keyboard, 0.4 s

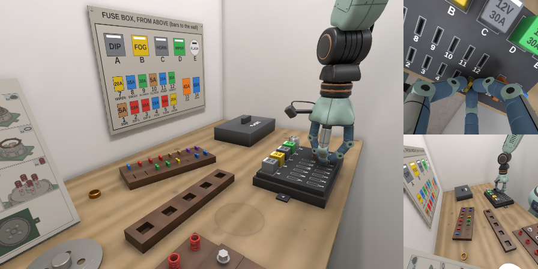R 289 233 486, 0 100 0, 63 0 78, 8, tips 0 -15 145, 8 7 145, -9 7 144. Base. Camera 282, -1 31 95, 100 4 0

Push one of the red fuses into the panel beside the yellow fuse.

> a16 r28 w4 q6 z10 thumb 0 -2 1 index 5 2 1 middle -4 1 2
